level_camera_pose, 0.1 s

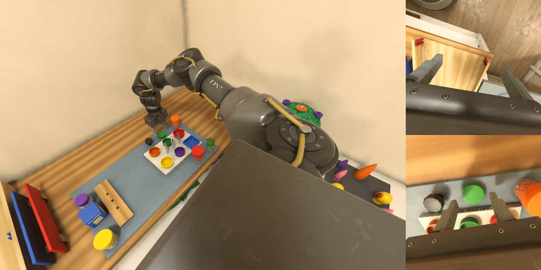R -231 601 583, 0 100 0, 58 0 81, 60. L -508 374 -300, 0 100 0, -58 0 -81, 110. Base. Head -54 48. Camera 1455, 0 74 67, 100 0 0
R442650396500600500558500581060 L373593175500600500442500419110 B500500500 E500500

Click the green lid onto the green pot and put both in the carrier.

R442651396499600500558500581060
